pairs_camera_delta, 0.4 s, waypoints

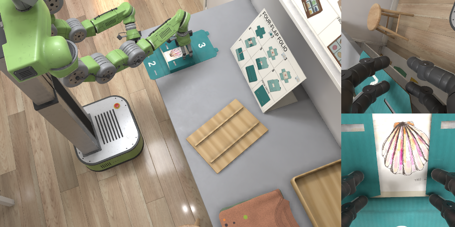R 72 -354 1799, 8 41 91, -36 -84 41, 84, tips 18 -50 147, 18 50 147, -18 50 147, -18 -50 147. L -182 -320 1823, 23 96 19, -40 -8 91, 20, tips 18 18 146, 18 -18 147, -18 -18 146, -18 18 146. Base. Camera 1538, -7 -40 -91

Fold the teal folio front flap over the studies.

R: position x=+0 y=+3 z=+5 rotation rx=+0.6 ry=-0.7 rz=+0.1 grip=-1 thumb thumb_x=-1 thumb_y=+1 thumb_z=+0 index index_x=+0 index_y=+1 index_z=-1 middle middle_x=+0 middle_y=+0 middle_z=+0 ring ring_x=+0 ring_y=+1 ring_z=+0 | L: position x=+17 y=-20 z=-32 rotation rx=+4.5 ry=-3.7 rz=-2.0 grip=+1 thumb thumb_x=+0 thumb_y=+0 thumb_z=+0 index index_x=+0 index_y=+0 index_z=-1 middle middle_x=+0 middle_y=+0 middle_z=+0 ring ring_x=+0 ring_y=+0 ring_z=+0 | base forward=+0 left=+0 turn_left=+0.0
